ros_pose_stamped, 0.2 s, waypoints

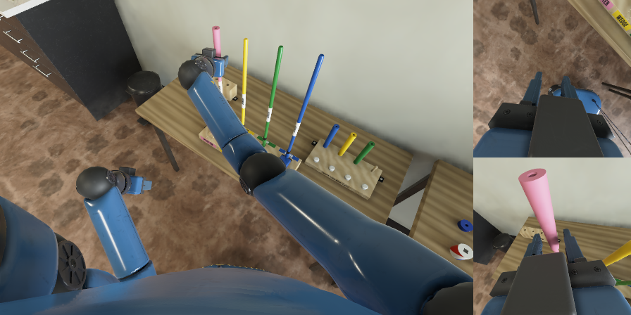R 775 148 378, 90 -12 -42, -13 -99 0, 45. L 378 350 188, 41 0 -91, 0 -100 0, 40. Base. Camera 98 8 872, 52 6 -85, 11 -99 0
right_pose: {position: {x: 0.7752, y: 0.1484, z: 0.3780}, orientation: {x: 0.841, y: -0.054, z: 0.538, w: 0.036}}
right_gripper: {position: 0.0449}
left_pose: {position: {x: 0.3783, y: 0.3496, z: 0.1884}, orientation: {x: -0.978, y: -0.001, z: -0.209, w: 0.000}}
left_gripper: {position: 0.0401}
base: {forward: 0.0000, left: 0.0000, turn_left: 0.000}

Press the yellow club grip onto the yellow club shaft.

right_pose: {position: {x: 0.7739, y: 0.1483, z: 0.3787}, orientation: {x: 0.841, y: -0.055, z: 0.537, w: 0.036}}
left_pose: {position: {x: 0.3781, y: 0.3496, z: 0.1884}, orientation: {x: -0.978, y: -0.001, z: -0.209, w: 0.000}}
